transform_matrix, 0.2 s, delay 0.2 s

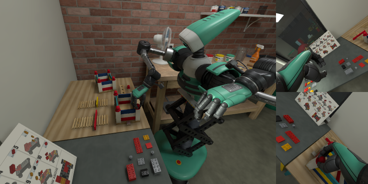R 457 61 888, 3 0 -100, 97 26 3, 12, tips 15 33 124, 24 59 125, 7 62 126, -10 43 56, -22 42 51. L 335 435 1110, 26 1 -97, -97 1 -26, 17, tips 15 -31 124, 24 -62 126, 6 -63 126, -10 -40 66, -21 -39 60. Base. Camera 619 693 1385, -21 -83 -52, -97 22 3
right matrix: -0.259 0.965 0.033 0.457 0.966 0.259 0.000 0.061 -0.009 0.032 -0.999 0.888; gripper: 0.012; thumb: 0.015 0.033 0.124; index: 0.024 0.059 0.125; middle: 0.007 0.062 0.126; ring: -0.010 0.043 0.056; little: -0.022 0.042 0.051
left matrix: -0.006 -0.967 0.257 0.335 -1.000 0.008 0.008 0.435 -0.010 -0.256 -0.967 1.110; gripper: 0.017; thumb: 0.015 -0.031 0.124; index: 0.024 -0.062 0.126; middle: 0.006 -0.063 0.126; ring: -0.010 -0.040 0.066; little: -0.021 -0.039 0.060
base: 0.000 0.000 0.000

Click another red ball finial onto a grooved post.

right matrix: -0.259 0.965 0.031 0.457 0.966 0.259 -0.001 0.061 -0.009 0.030 -1.000 0.876; gripper: 0.000; thumb: 0.018 0.053 0.117; index: 0.023 0.052 0.123; middle: 0.006 0.050 0.121; little: -0.021 0.042 0.051
left matrix: -0.006 -0.967 0.256 0.335 -1.000 0.008 0.008 0.435 -0.010 -0.256 -0.967 1.109
